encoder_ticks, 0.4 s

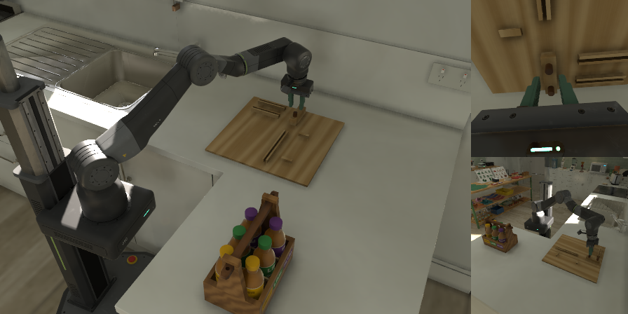R joints -58 67 23 5 81 -27, 507 635 992, 1 18 -98, -100 9 0, 31. Torso joints 476. Camera 827 -724 1924, -29 70 -65, 92 39 0
1385,2812,2307,2103,2967,1742,31,476

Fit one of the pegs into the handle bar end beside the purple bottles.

1386,2826,2337,2104,2923,1738,31,476
